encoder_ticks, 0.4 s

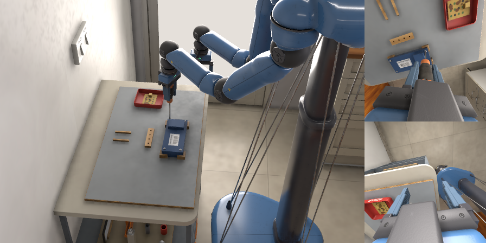R joints 46 -4 100 0 -96 49, 311 -453 102, 0 0 -100, -100 8 0, 86. L joints -48 32 66 0 -98 16, 445 -187 190, 0 0 -100, -53 -85 0, 33. Torso joints 829. Base. Camera 377 1392 1468, 1 -74 -67, -100 -1 0
2568,2004,3184,2048,955,2606,86,1504,2413,2800,2046,932,2225,33,829,0,0,2048

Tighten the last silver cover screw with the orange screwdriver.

2568,2005,3183,2048,955,2606,86,1507,2413,2793,2048,938,1612,0,829,0,0,2048
